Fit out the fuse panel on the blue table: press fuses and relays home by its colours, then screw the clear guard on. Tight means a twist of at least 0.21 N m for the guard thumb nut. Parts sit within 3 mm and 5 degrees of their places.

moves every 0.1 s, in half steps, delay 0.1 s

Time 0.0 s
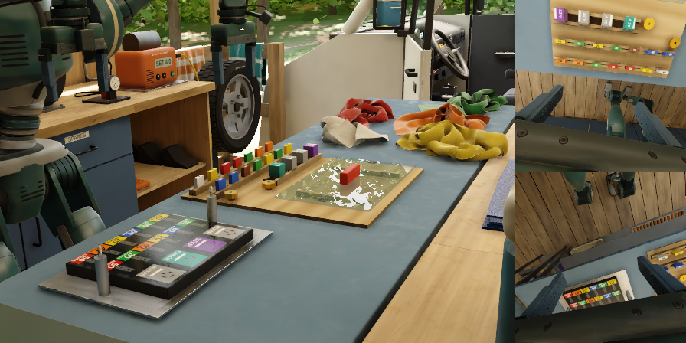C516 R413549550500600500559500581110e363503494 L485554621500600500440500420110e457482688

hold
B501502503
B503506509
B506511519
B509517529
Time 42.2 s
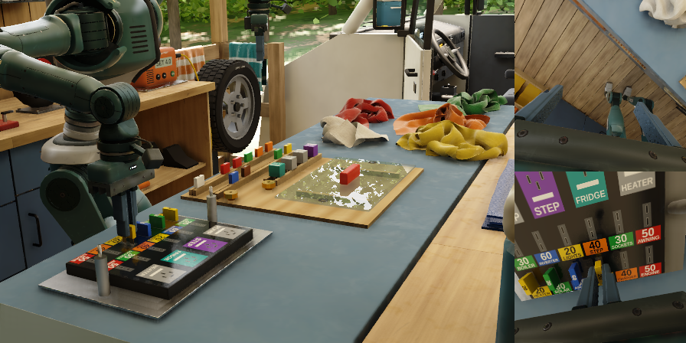C516 R442599496499600500452499412008e375524524 L501554730500600500495500400110e441482770

R500550500
R500554500
R500532500
hold
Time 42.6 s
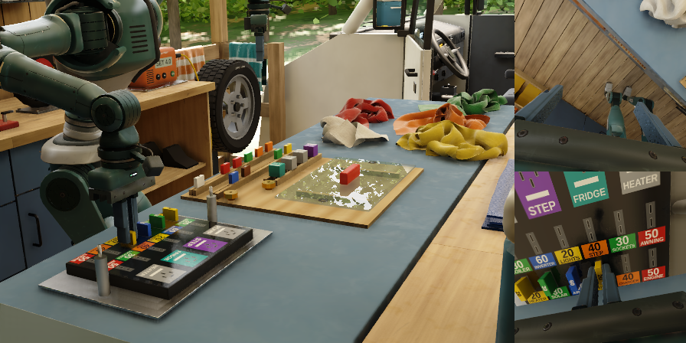C516 R442602496499600499452499412008e376524524 L501555730500600500495500400110e441482770

hold
hold
R500514500
R500500502e494508503
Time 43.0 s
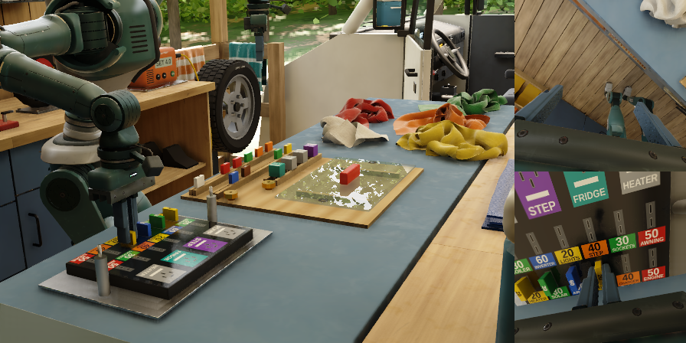C516 R442602496499600499452499412008e377524523 L501555731500600500495500400110e441482770

R500498502e492504503
R500496502
hold
hold
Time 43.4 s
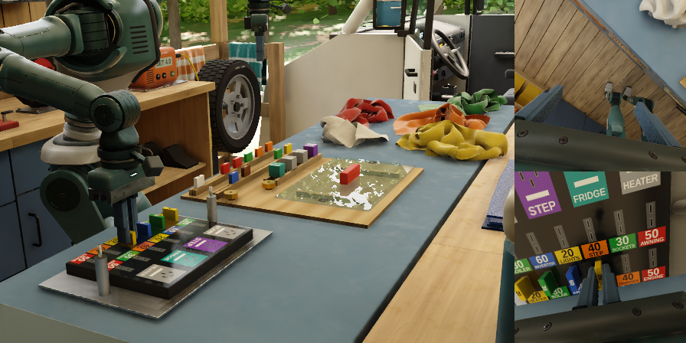C516 R442602496499600500452499412008e376525524 L501554730500600500495500400110e441482770

R500496502500500500517
hold
R500498500
hold
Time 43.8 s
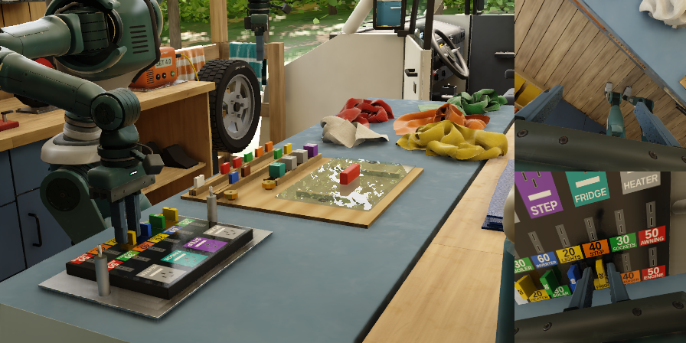C516 R442601496500600499452499412025e376524524 L501554730500600500495500400110e441482770

R500498500
R500480500
R501462504500498500500
R511454528502488500500
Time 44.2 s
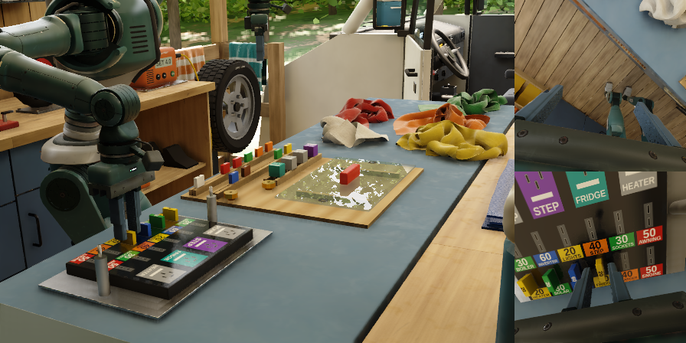C516 R442599496500600500452499412025e375524524 L502554730500600500495500400110e441482770

R525454556502478500500e492500503
R535462581500470500500e500502500
R540472594500468500500e508502497
R541482600500468500500e521496490
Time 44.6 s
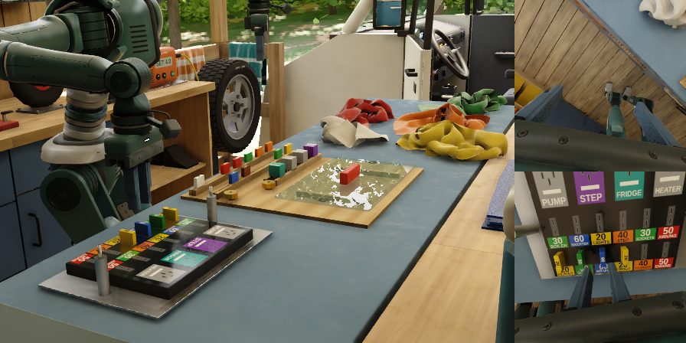C516 R447590509500600500467500406025e374524525 L502554730500600500495500400110e441482770

R543488600500468500500e530494486
R543490602500468500500e540498485
R545490602500468500500e554502482
R543494602502466500500
